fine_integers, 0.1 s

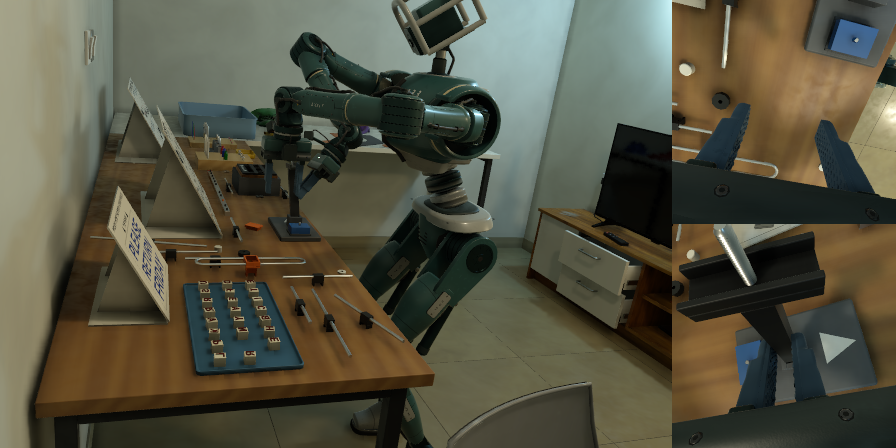R 387 11 105, 63 9 -77, -2 -99 -14, 15. L 469 152 155, 0 -1 -100, -100 0 0, 59. Base. Camera 797 1496 509, -32 -90 -30, -95 30 11
38670,1146,10476,-28445,982,-10117,1466,46853,15201,15456,22153,-22237,139,5860,0,0,0

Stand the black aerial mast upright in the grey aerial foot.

38834,970,10369,-28484,899,-10321,46,46826,15204,15464,22149,-22237,134,5860,-3,13,4
